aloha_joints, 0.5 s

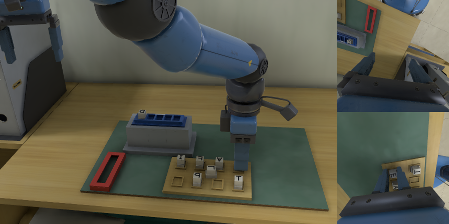R joints 40 23 42 0 -65 -121, 422 -507 38, 0 0 -100, -99 17 0, 25. L joints -33 30 72 0 -102 33, 527 -71 259, 0 0 -100, 0 100 0, 94. Torso joints 845. Camera -232 -375 518, 88 3 -48, 0 -100 -5
[-0.571, 0.520, 1.259, 0.000, -1.779, 0.571, 1.00, 0.705, 0.405, 0.728, -0.002, -1.128, -2.103, 0.27, 0.845]

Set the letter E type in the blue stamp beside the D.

[-0.571, 0.521, 1.258, 0.000, -1.779, 0.571, 1.00, 0.705, 0.406, 0.724, -0.002, -1.126, -2.103, 0.13, 0.845]
